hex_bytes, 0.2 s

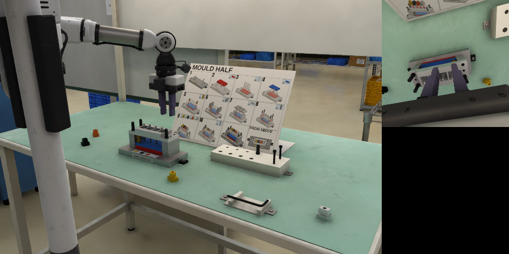R -82 306 1145, 0 100 0, 82 0 -58, 26. Base. Camera 452, -1 30 95, 100 2 0

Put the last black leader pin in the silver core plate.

8AEAA581C800800800C43800800800
